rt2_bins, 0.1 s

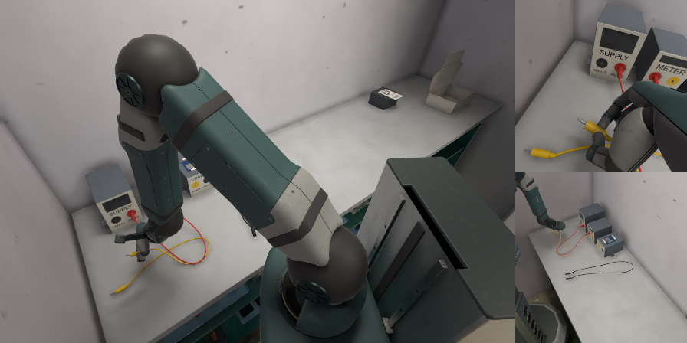R 493 -224 75, 34 30 -89, 35 -92 -18, 0, tips 18 35 106, 19 55 108, 7 46 62. Base. Camera 189 206 758, -4 -75 -66, -100 5 1

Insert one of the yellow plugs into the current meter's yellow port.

0 124 115 129 141 134 106 255 129 130 126 129 126 126 128 128 128 128 128 128
